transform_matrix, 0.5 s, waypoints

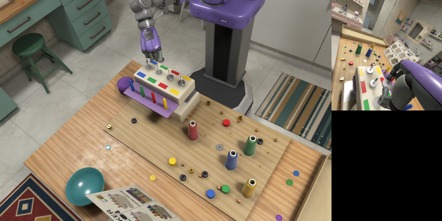R 636 73 283, -2 17 -99, 75 66 10, 5, tips 17 30 104, 18 65 105, 7 33 70, -8 29 65, -17 31 57. Base. Camera 1222 606 1037, -42 -40 -81, -56 82 -11
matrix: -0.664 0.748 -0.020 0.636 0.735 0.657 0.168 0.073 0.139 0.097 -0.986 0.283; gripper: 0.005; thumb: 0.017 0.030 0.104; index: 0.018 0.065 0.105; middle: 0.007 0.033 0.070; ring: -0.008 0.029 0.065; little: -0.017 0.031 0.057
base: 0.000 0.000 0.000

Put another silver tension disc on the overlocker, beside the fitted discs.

matrix: -0.695 0.718 -0.038 0.640 0.703 0.690 0.170 0.052 0.148 0.091 -0.985 0.257; gripper: 0.000; thumb: 0.017 0.034 0.102; index: 0.019 0.060 0.103; ring: -0.008 0.029 0.064; little: -0.017 0.031 0.058
